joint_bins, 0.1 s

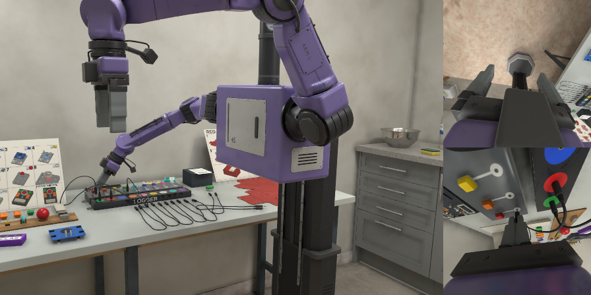R joints 99 103 52 70 -49 -37 -34, 369 -752 76, 54 -13 -83, 14 99 -6, 5. L joints 156 0 15 79 22 -93 43, 536 152 429, 0 0 -100, 0 -100 0, 94. Torso joints 833. Base. Camera 722 899 503, -50 -85 -16, -87 50 1

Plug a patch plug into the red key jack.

129 127 124 127 131 130 125 1 128 128 128 128 128 128 128 255 128 128 128 128
